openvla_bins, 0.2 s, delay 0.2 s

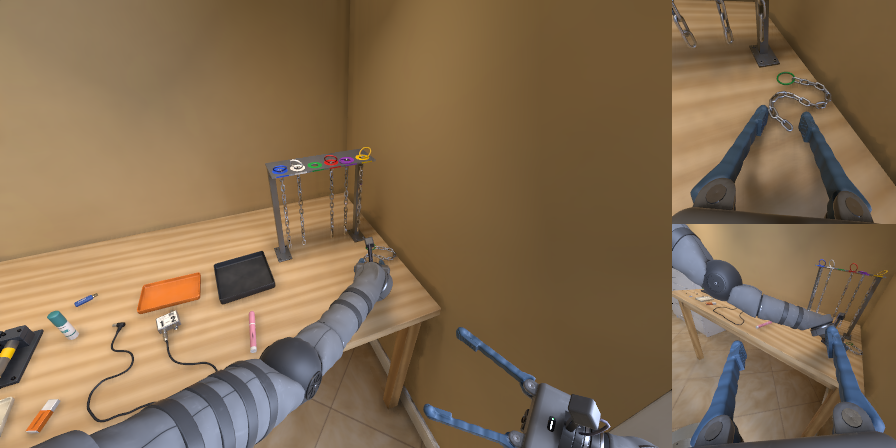R 189 249 480, -78 -26 57, 56 -71 43, 124. L 120 138 971, 11 -3 99, 99 7 -10, 50. Camera 703, 0 -81 -59

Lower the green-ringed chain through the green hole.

128 128 128 128 128 128 255 128 128 128 129 128 128 82
